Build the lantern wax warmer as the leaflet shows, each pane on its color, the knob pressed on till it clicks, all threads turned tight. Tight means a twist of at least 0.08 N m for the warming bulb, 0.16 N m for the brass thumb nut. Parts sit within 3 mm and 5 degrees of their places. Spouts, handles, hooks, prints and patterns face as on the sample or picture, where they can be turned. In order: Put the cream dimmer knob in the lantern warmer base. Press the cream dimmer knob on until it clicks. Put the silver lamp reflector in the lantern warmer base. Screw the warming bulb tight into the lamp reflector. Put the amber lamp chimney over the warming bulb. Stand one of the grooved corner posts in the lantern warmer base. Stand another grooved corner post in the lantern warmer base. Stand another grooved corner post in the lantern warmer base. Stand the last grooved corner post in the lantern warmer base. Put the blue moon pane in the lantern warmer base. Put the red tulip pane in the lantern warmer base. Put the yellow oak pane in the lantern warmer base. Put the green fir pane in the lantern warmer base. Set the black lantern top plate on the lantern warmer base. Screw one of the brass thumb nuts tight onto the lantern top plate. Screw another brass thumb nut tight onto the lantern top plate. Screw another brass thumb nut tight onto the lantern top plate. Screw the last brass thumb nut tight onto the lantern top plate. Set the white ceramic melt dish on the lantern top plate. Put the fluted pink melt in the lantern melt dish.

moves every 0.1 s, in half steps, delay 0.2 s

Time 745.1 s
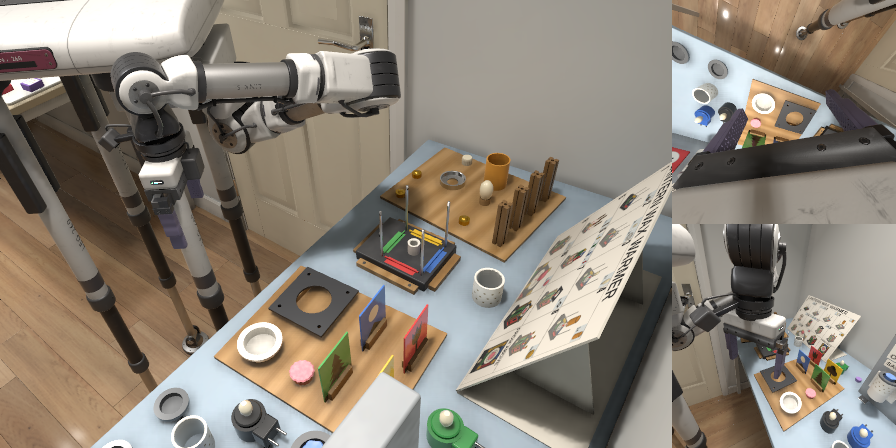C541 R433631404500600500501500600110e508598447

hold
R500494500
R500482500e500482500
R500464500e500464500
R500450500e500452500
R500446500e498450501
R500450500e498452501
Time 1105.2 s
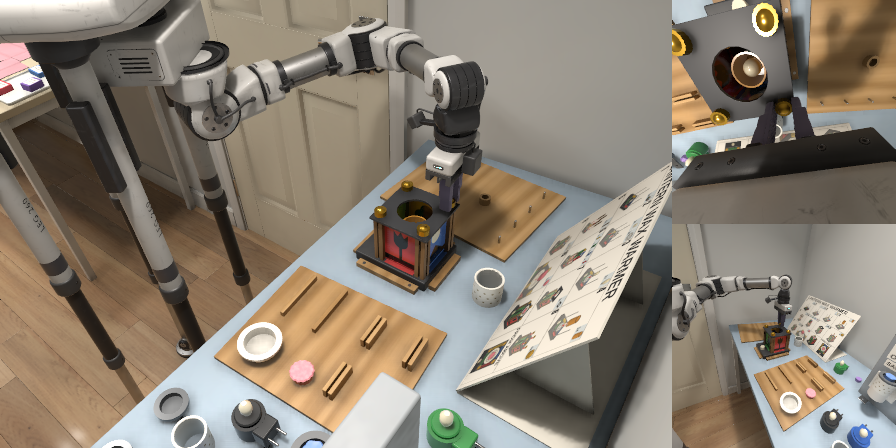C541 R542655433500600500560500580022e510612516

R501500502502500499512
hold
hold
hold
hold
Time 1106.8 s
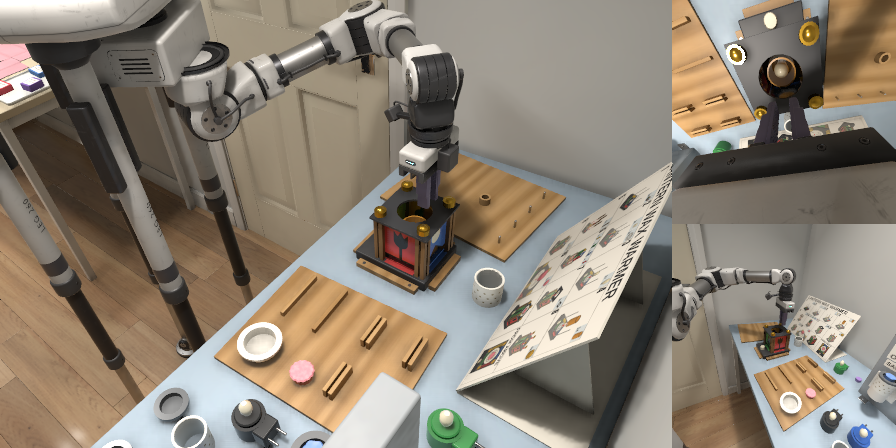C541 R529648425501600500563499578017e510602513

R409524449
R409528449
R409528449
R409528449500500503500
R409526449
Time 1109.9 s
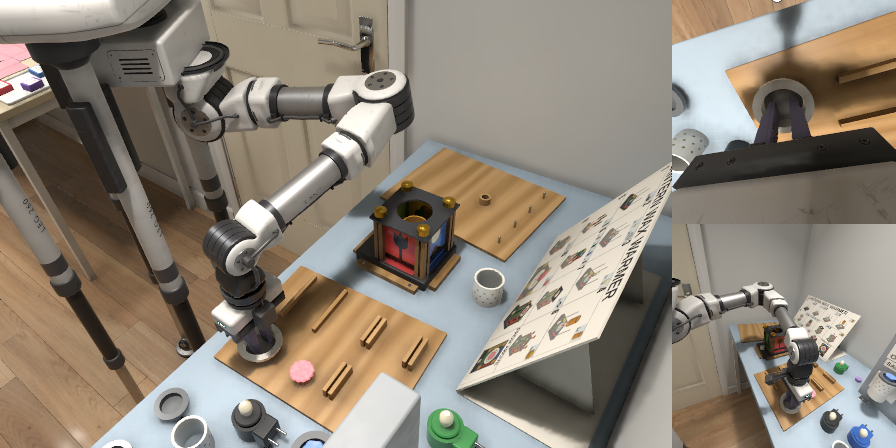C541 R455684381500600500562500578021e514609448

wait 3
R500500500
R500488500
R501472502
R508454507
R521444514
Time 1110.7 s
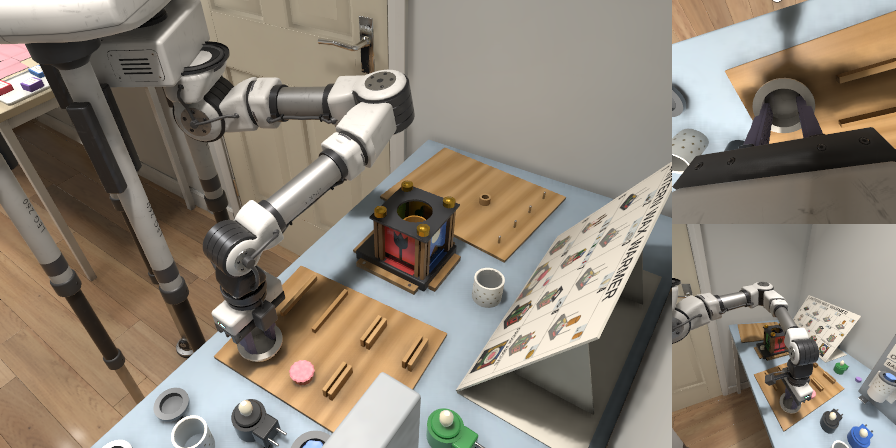C541 R455684381500600500562500578035e514609448

R545444529
R565450543
R577454552
R581454554
R581454554
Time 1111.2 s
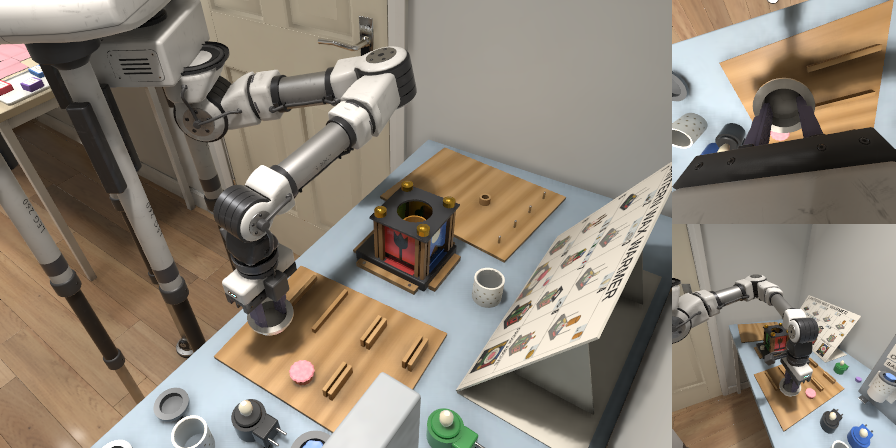C541 R463671387500600500562500578035e516603460

R580454555
R581454554
R581452554
R581452554
R581454554
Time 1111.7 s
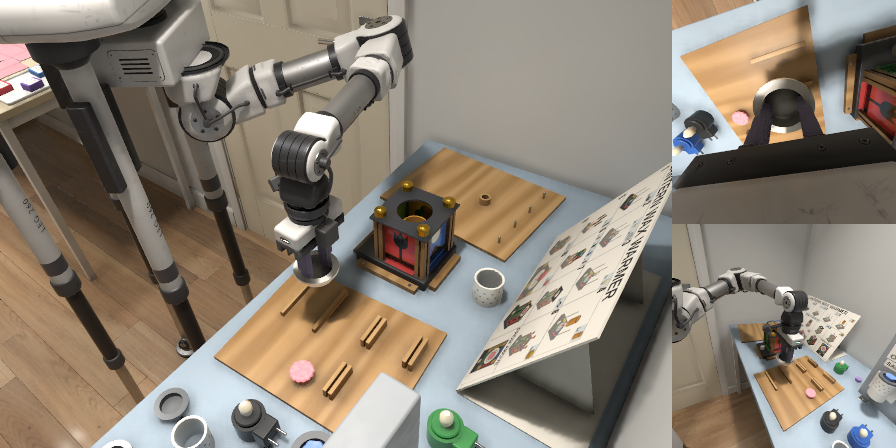C541 R483659401500600500562500578035e516599486

R584458554
R585464556
R586470558
R586478558
R584484554
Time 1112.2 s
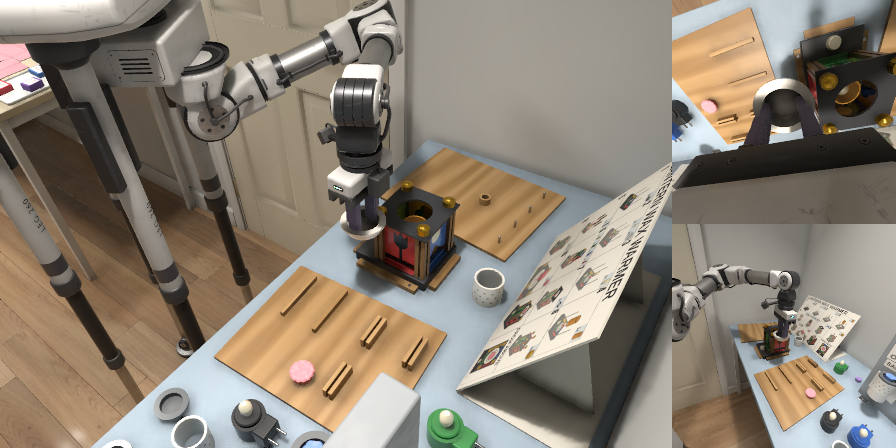C541 R504648416500600500562500578035e512599506

R577492549
R559506538
R539520525
R517526512
R505526504
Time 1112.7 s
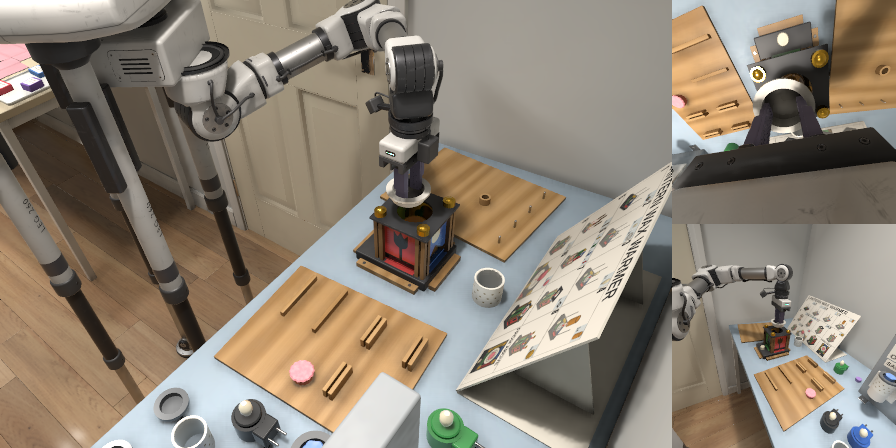C541 R524645429500600500562500578035e508601517

R500516500
hold
R500500500
hold
hold
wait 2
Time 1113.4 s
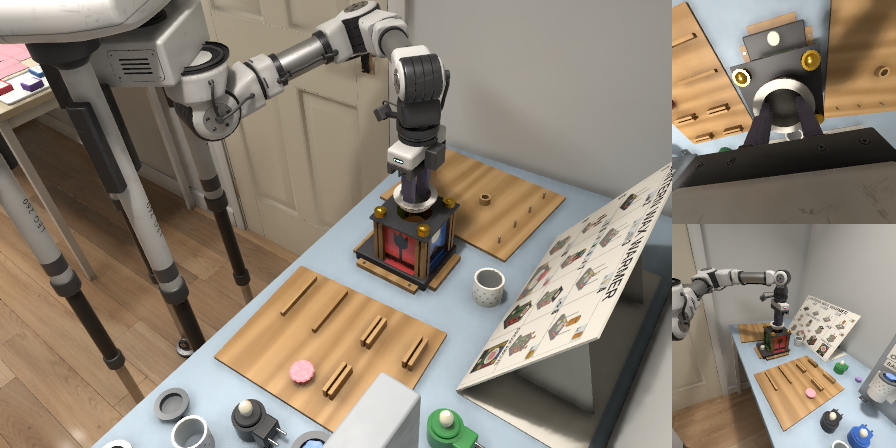C541 R526650431500600500562500578035e508604519

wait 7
R499510498
R499520498
R499524498
R499522498
R502522499
R502522499
R500520500
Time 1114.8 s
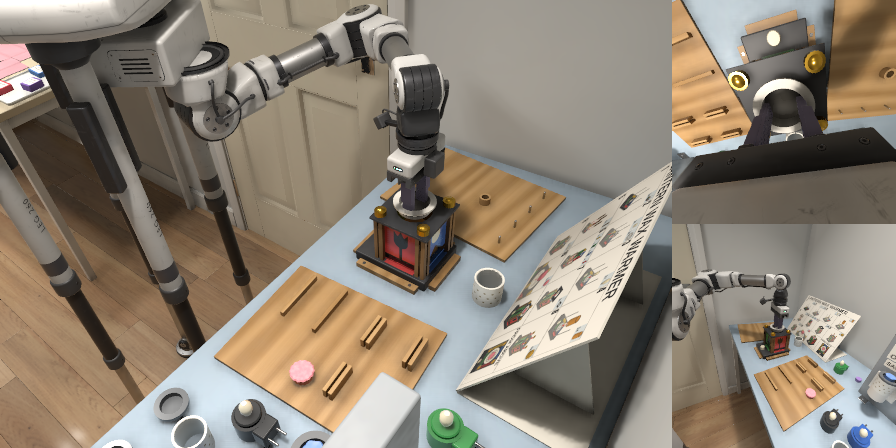C541 R526654431500600500562500578035e508606519

R500516500
hold
hold
R500502500
hold
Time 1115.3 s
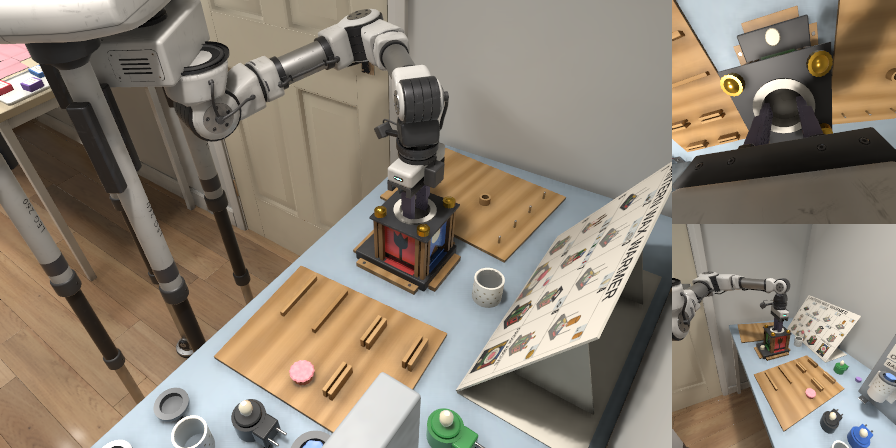C541 R526658431500600500562500578035e508608519

R500502500500500500490
R500502500500500500490
R500502500500500500490
hold
hold
R500502500500500500497
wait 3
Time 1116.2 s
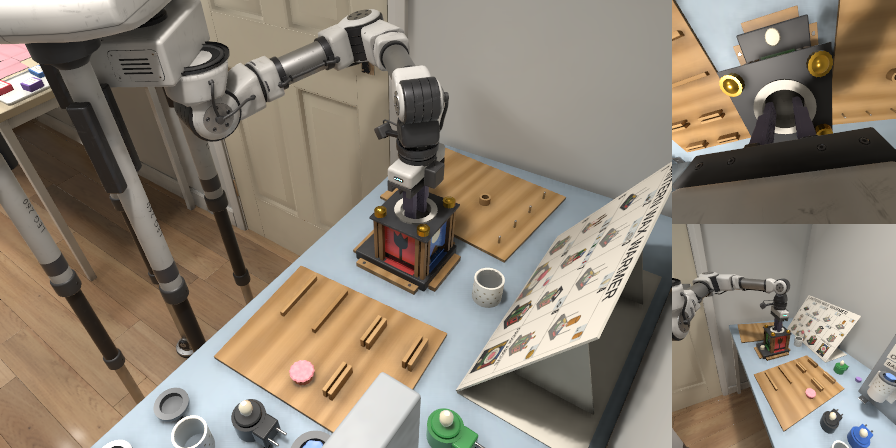C541 R526659431500600500562500578025e508608519

hold
R500484500
R499470498500500500536
R490462490
R479464476500498500500
R461478455500496500500
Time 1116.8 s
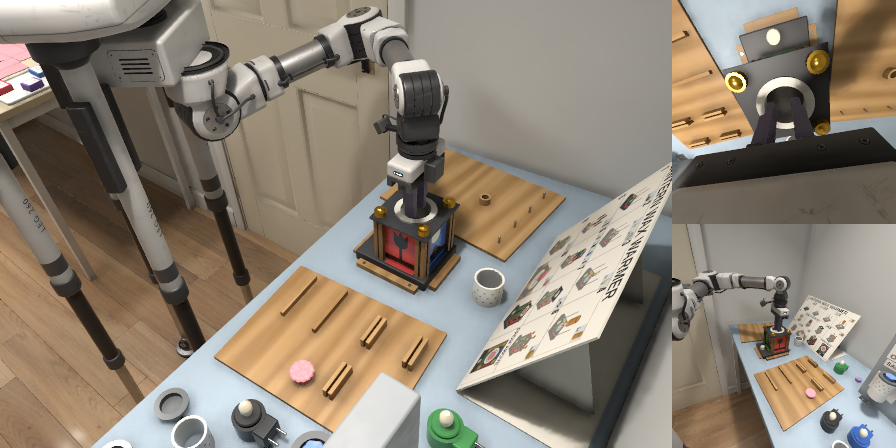C541 R526655430500600500562500578022e508607519

R445494434500494500500
R432506421500492500500
R429512416500492500500
R428520419500492500500
R431526419498494501500
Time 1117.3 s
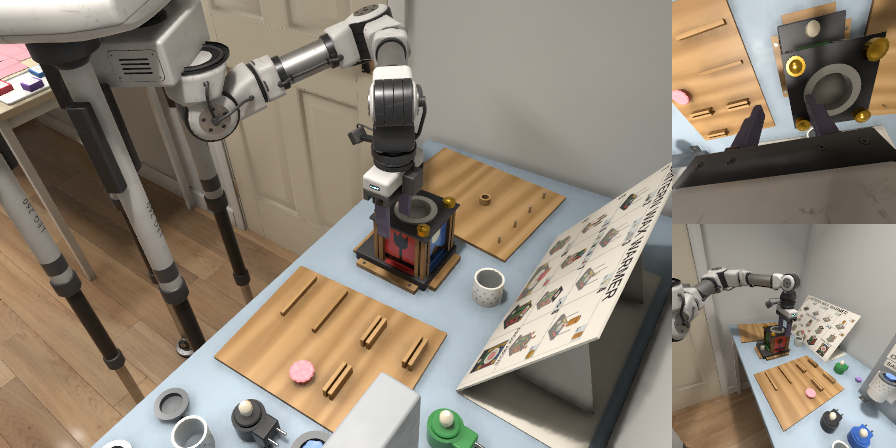C541 R516651417500600500559500581058e512602507

R431528419498494501500
R430528418500492500500
R431528419500492500500
R431530419498492501500
R430530420498494501500
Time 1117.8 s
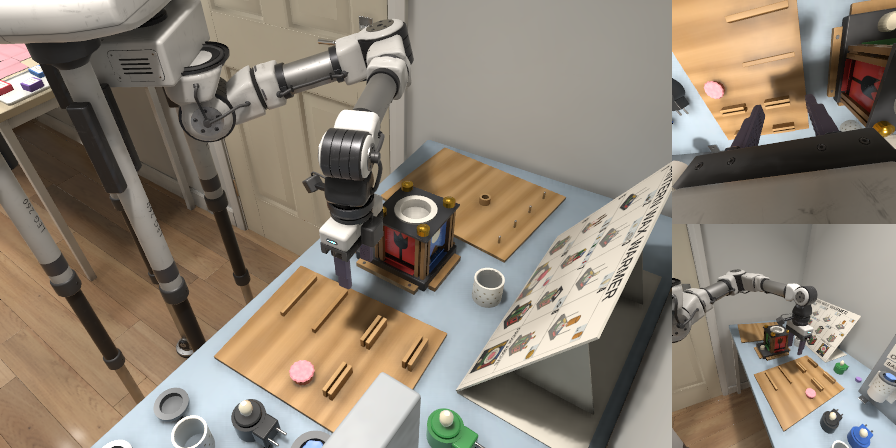C541 R496658394500600501553499585058e517601484

R431530419500494500500
R432528421500494500500
R437528427500492500500
R453534445
R469538463
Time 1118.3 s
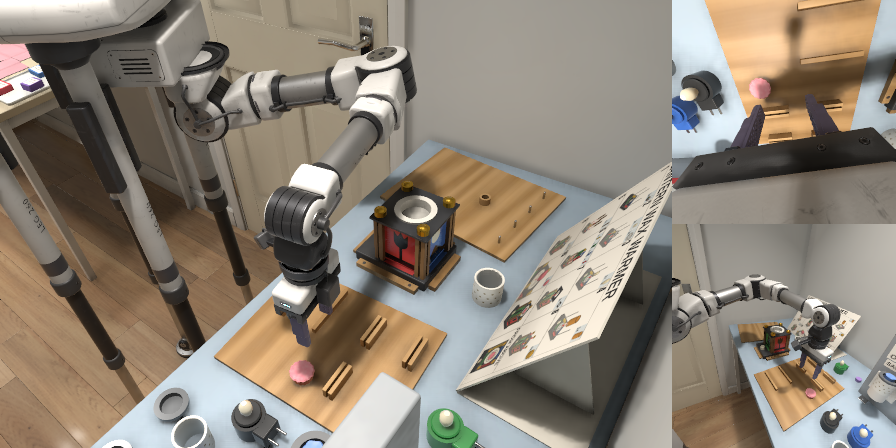C541 R479666373500600501548499588058e516603458

R485538484498498501500
R495530494
R500518500
hold
hold
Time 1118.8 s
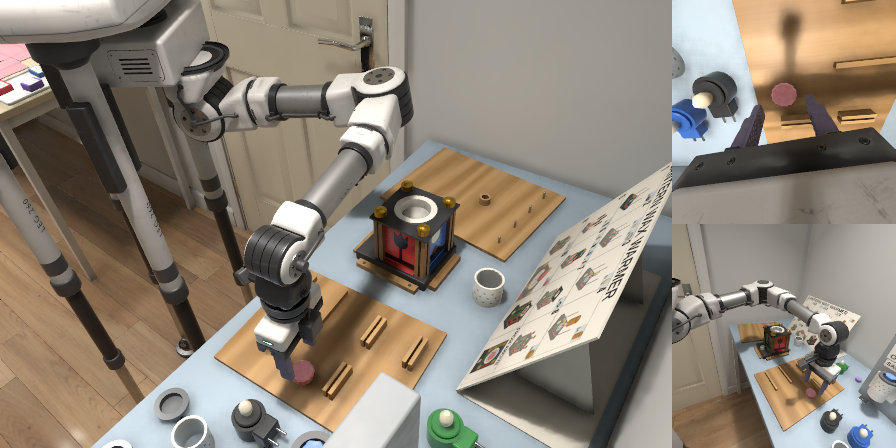C541 R473675366500600500545500589058e513607447

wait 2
R500508500
R500518500
R500530500
R500534500
R500530500
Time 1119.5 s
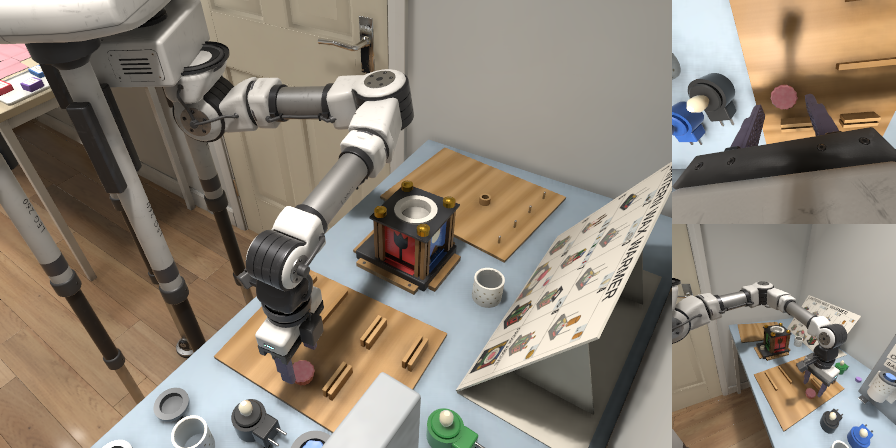C541 R473677366500600500545500589058e514609447

R500522500
hold
hold
hold
R500500500500500500497
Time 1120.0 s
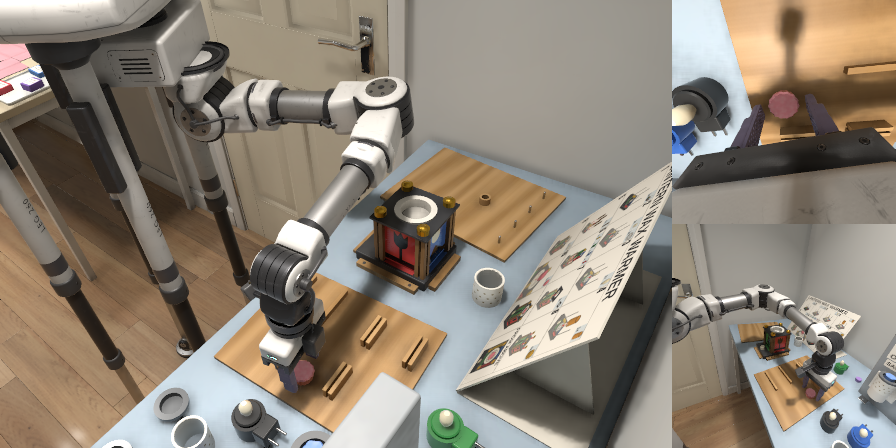C541 R473683366500600500545500589058e514612447

hold
hold
R500500500500500500497
hold
R500500500500500500497
hold
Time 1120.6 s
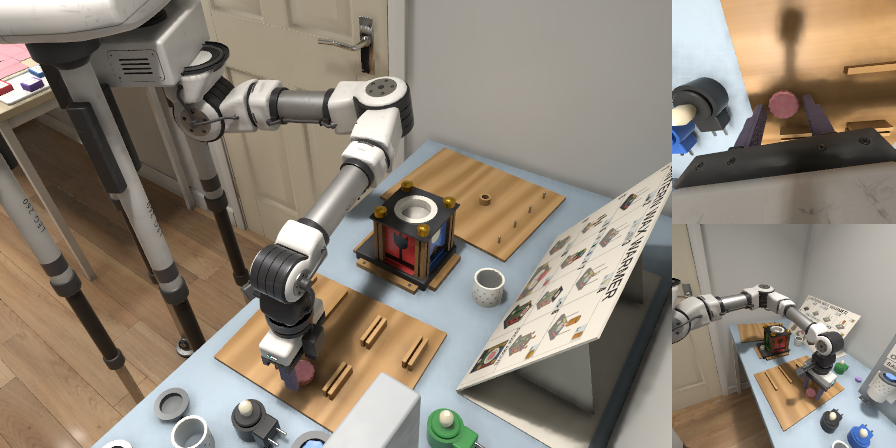C541 R473683366500600500545500589052e514612447

R500500500500500500497
hold
R500500500500500500497
hold
R500500500500500500497
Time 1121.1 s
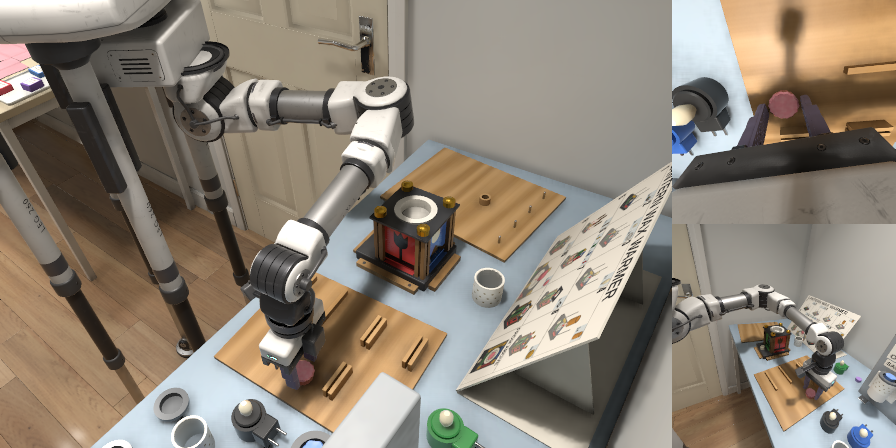C541 R473683366500600500545500589046e514612447

hold
R500500500500500500497
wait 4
R500484500
R501466502
R507448510
R517440520
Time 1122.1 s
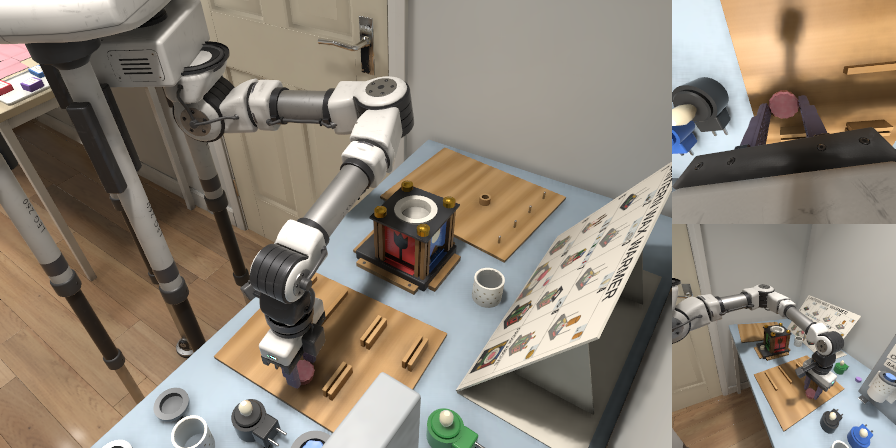C541 R473682366500600500545500589041e514611447

R537442542
R554452564
R566458578
R569458581
R569458581500498500500
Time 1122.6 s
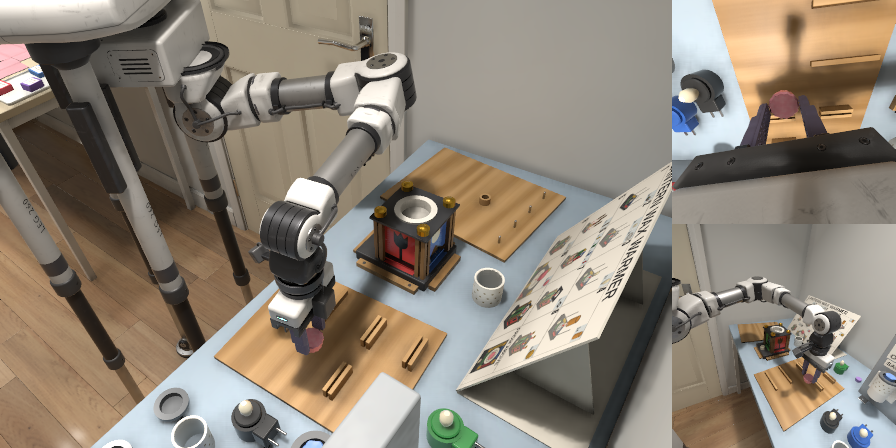C541 R478670372500600500545500589041e516604458

R569458581
R569456581
R569456581
R569456581503498500500
R570458582
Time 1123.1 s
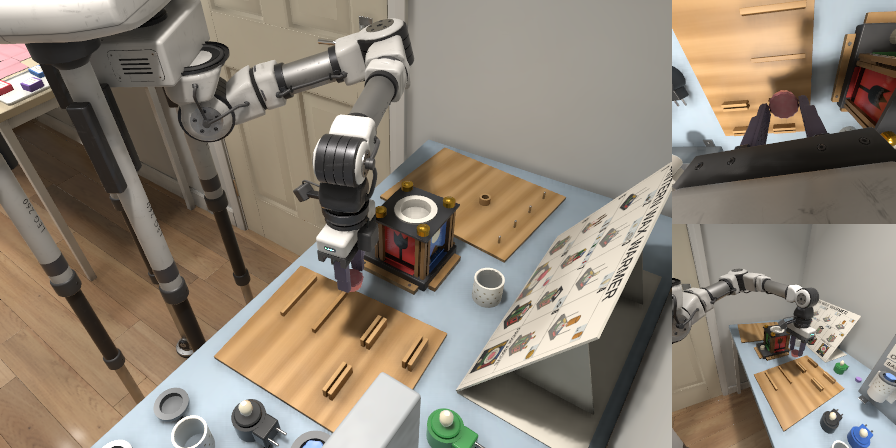C541 R497657396500600499545501590041e517600485

R570458582
R569458581
R566462578
R564472574500498500500
R552490559
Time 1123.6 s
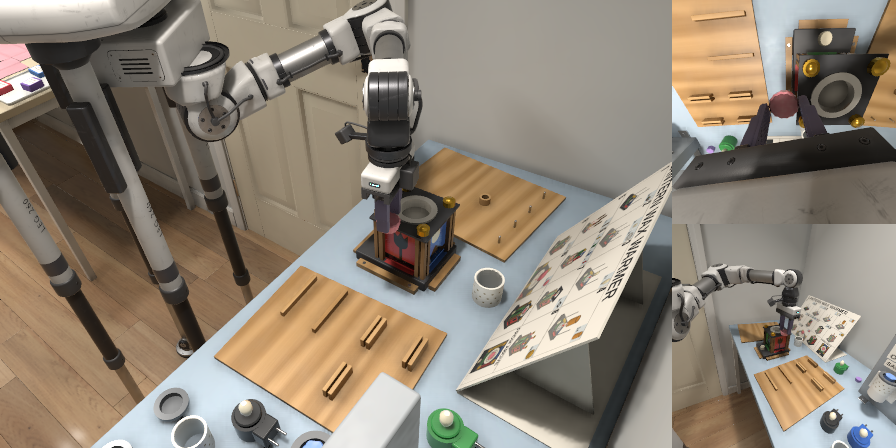C541 R515646417499600500544500590041e511598507

R537506542
R519520521
R506526508
R501518502
hold
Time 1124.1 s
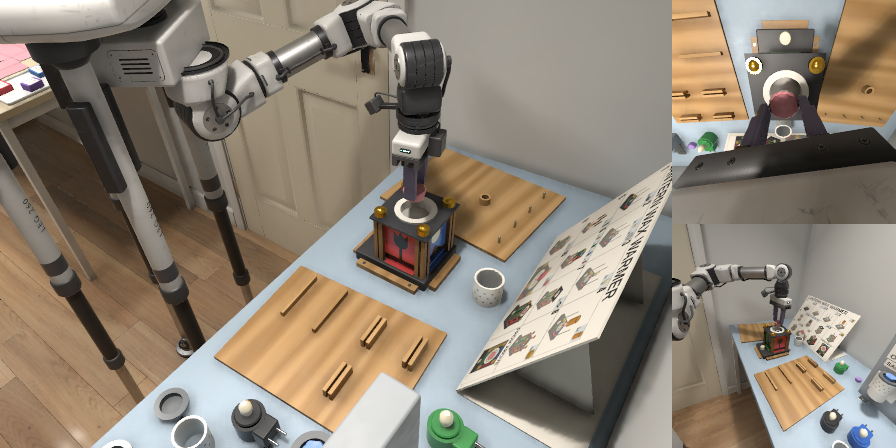C541 R526644431499600500543501590041e507600518

R500500500
hold
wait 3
R500512500
R500522500
R500532500
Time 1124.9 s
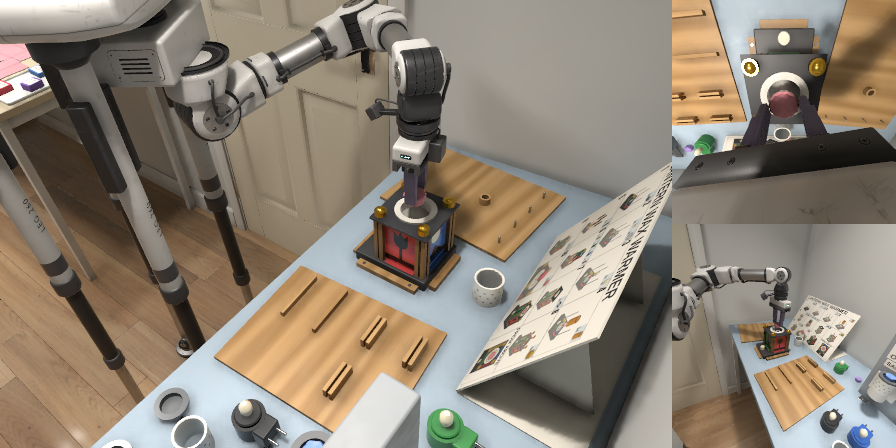C541 R526647431499600500543500590041e507601518

R500532500
R500526500
R500518500
R500510500
hold
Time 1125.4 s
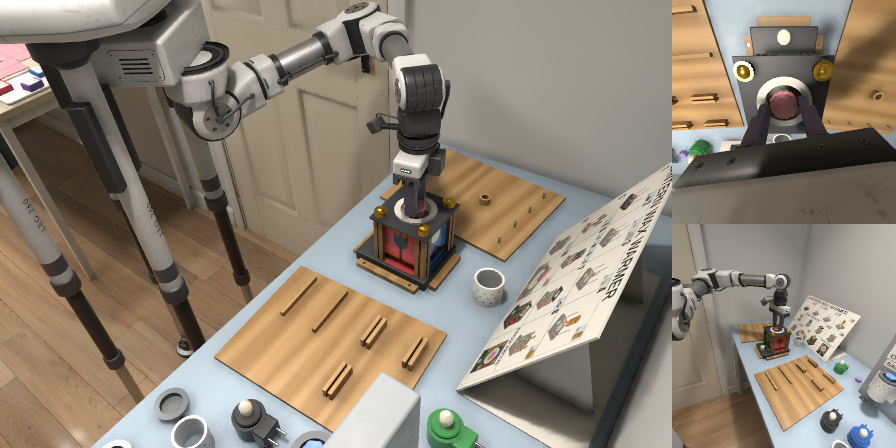C541 R526654431499600500543500590041e508605519

hold
hold
R500500500500500500507
hold
hold
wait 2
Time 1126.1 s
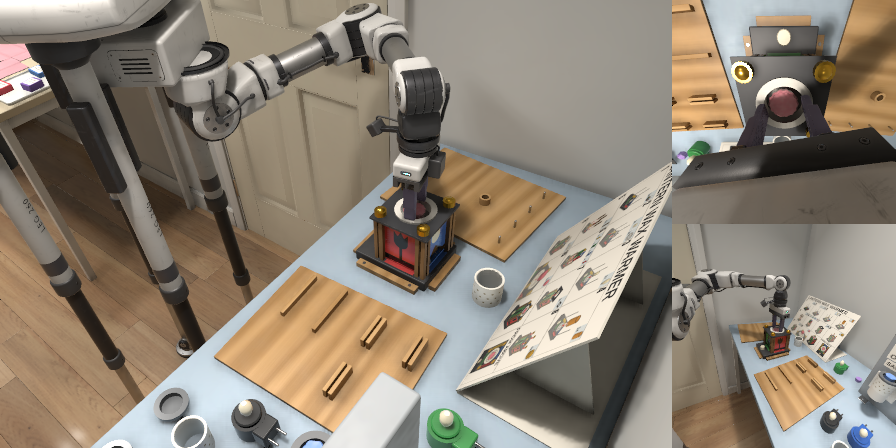C541 R526655431499600500543500590048e508605519

hold
R500484500
R498464501
R487444510
R471432522500500500540
R447438543500500500540
R429454559500500500540
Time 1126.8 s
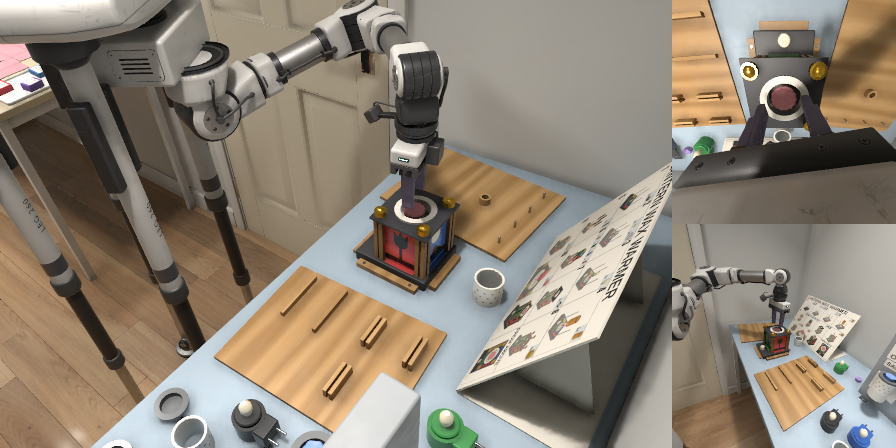C541 R525647432499600500543500590048e507602519

R423466564501500502540
R431472558501500502540e451474557
R449480541501500502540e451458545
R468488527501500502527e463466528
R484494512
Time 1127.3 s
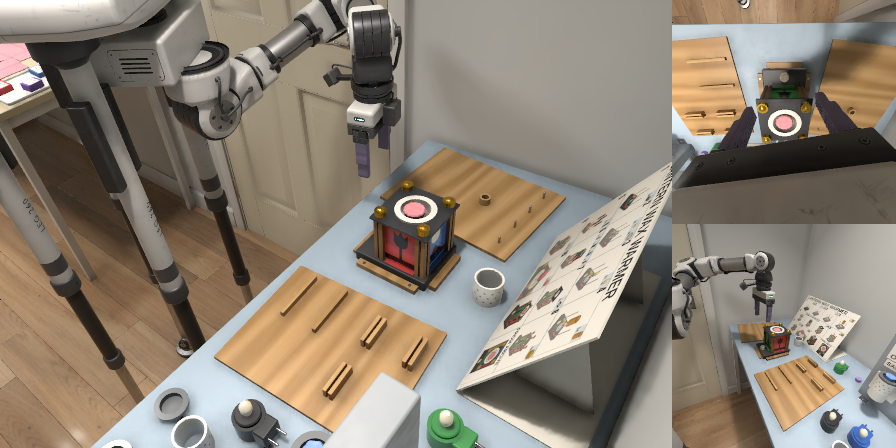C541 R508636446500600500543500590091e497596532

R495498504500500500500
hold
hold
hold
hold
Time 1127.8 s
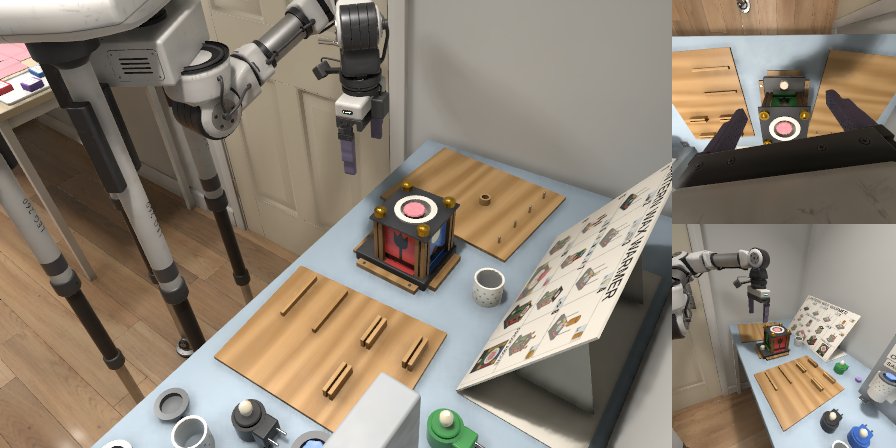C541 R505635448500600500543500590110e492592536

hold
hold
hold
hold
hold
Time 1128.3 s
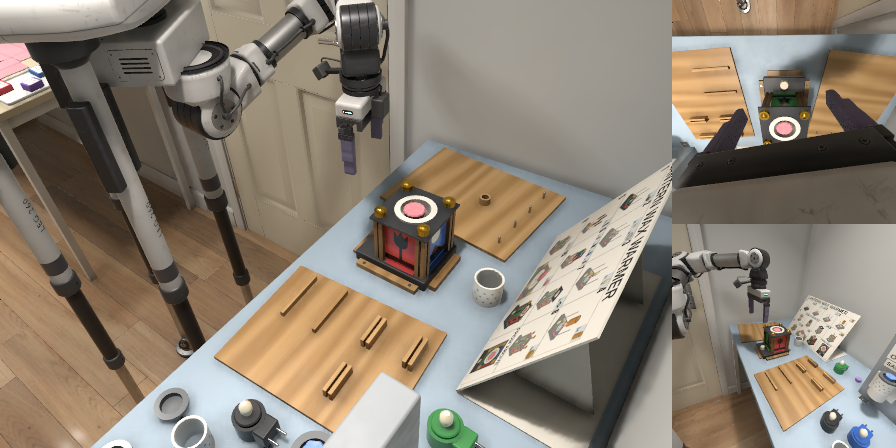C541 R505635448499600501543500590110e492592536

hold
hold
hold
hold
hold
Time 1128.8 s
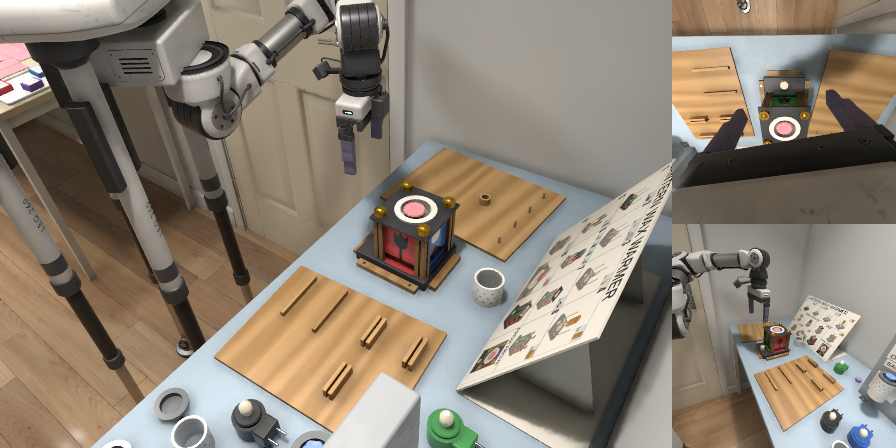C541 R505635448499600500543500590110e492592536

done
